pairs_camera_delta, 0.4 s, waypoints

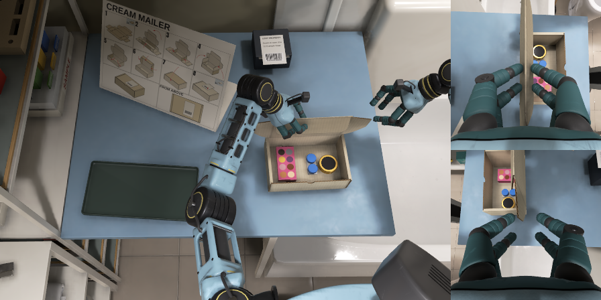R 425 -104 1254, -59 35 73, -3 -91 41, 32, tips 18 -24 131, 19 24 131, -19 24 131, -19 -24 131. L 197 -73 1253, 57 32 76, 4 91 -41, 10, tips 18 15 130, 19 -11 129, -19 -13 128, -19 18 128. Base. Camera 2159, 0 -41 -91

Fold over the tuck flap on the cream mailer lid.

R: position x=-1 y=+0 z=+1 thumb thumb_x=+0 thumb_y=+0 thumb_z=+0 index index_x=+0 index_y=+1 index_z=+0 middle middle_x=+0 middle_y=+0 middle_z=+0 ring ring_x=+0 ring_y=+0 ring_z=+0 | L: position x=+0 y=-8 z=-36 rotation rx=-0.1 ry=-0.2 rz=-0.1 grip=+25 thumb thumb_x=+0 thumb_y=+10 thumb_z=+1 index index_x=+0 index_y=-14 index_z=+3 middle middle_x=+0 middle_y=-14 middle_z=+3 ring ring_x=+0 ring_y=+18 ring_z=+4 | base forward=+0 left=+0 turn_left=+0.0
